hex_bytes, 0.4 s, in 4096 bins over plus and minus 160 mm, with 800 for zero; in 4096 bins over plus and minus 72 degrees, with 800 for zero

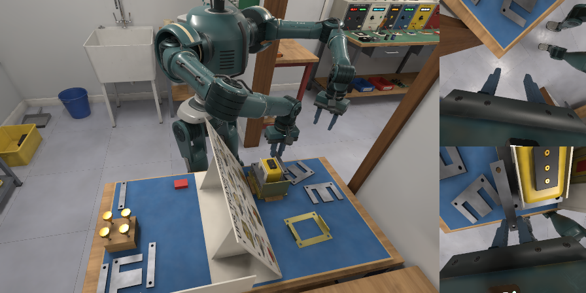R 242 599 646, 0 100 0, -98 0 -20, 20. L 439 530 754, 1 100 -1, -74 1 67, 50. Base. Camera 693, 3 66 75, 100 -4 0

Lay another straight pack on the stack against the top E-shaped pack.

81486B8398007FD80FEBD8008008008008008008CA800800800
